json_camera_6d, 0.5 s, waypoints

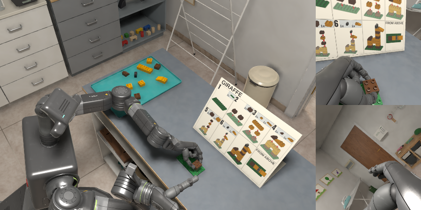R 119 250 782, 97 -22 12, 24 65 -72, 96, tips 15 -12 123, 21 106 124, 4 106 125, -13 107 122, -28 104 102. L 170 259 1277, 42 89 19, -79 46 -41, 15, tips 15 -27 124, 15 -68 125, 6 -45 63, -10 -42 56, -22 -42 51. Base. Camera 1174, 0 -66 -75
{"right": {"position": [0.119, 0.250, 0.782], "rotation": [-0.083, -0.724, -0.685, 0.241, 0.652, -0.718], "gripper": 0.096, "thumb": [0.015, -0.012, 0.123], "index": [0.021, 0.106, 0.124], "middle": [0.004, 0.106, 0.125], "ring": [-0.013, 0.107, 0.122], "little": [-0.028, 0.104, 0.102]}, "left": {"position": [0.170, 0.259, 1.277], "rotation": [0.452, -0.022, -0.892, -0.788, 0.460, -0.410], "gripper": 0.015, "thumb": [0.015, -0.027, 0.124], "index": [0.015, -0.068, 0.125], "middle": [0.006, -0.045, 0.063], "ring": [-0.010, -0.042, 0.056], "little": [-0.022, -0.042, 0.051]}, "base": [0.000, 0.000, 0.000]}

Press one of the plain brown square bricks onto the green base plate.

{"right": {"position": [0.119, 0.250, 0.782], "rotation": [-0.082, -0.725, -0.684, 0.241, 0.651, -0.719], "gripper": 0.096, "thumb": [0.015, -0.012, 0.123], "index": [0.021, 0.106, 0.124], "middle": [0.004, 0.106, 0.125], "ring": [-0.013, 0.107, 0.122], "little": [-0.028, 0.104, 0.102]}, "left": {"position": [0.167, 0.263, 1.284], "rotation": [0.448, -0.032, -0.894, -0.786, 0.463, -0.410], "gripper": 0.001, "thumb": [0.016, -0.040, 0.121], "index": [0.017, -0.055, 0.122], "middle": [0.006, -0.045, 0.062], "ring": [-0.010, -0.042, 0.056], "little": [-0.021, -0.041, 0.052]}, "base": [0.000, 0.000, 0.000]}
